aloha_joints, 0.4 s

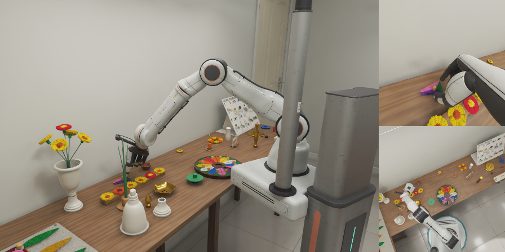R joints -45 52 88 114 -32 -32, 650 471 50, 13 32 -94, 92 -40 -1, 27, tips 21 33 177, 22 101 178, 9 62 105, -14 57 94, -30 55 84. Torso joints 578. Base. Camera -628 860 681, 82 -49 -29, -51 -86 1
[-0.780, 0.903, 1.531, 1.984, -0.559, -0.558, 0.20, 0.021, 0.033, 0.177, 0.022, 0.101, 0.178, 0.009, 0.062, 0.105, -0.014, 0.057, 0.094, -0.030, 0.055, 0.084, 0.578, 0.000, 0.000, 0.000]

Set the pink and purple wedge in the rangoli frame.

[-0.787, 0.942, 1.487, 1.997, -0.565, -0.563, 0.12, 0.021, 0.040, 0.177, 0.022, 0.092, 0.178, 0.009, 0.062, 0.105, -0.014, 0.057, 0.094, -0.030, 0.055, 0.085, 0.578, 0.000, 0.000, 0.000]
